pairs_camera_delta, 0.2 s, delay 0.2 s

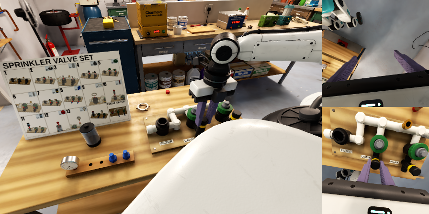R 153 50 523, 0 74 67, 96 -20 22, 29. L -494 275 -81, 0 74 67, -64 51 -57, 128. Base. Head -50 42. Camera 488, 0 -74 -67

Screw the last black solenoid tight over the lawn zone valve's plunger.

R: position x=+0 y=+0 z=+0 rotation rx=+0.5 ry=+40.5 rz=+36.5 grip=-29 | L: position x=+0 y=+0 z=+0 | base forward=+0 left=+0 turn_left=+0.0 | head pan=+0.1 tilt=+0.0
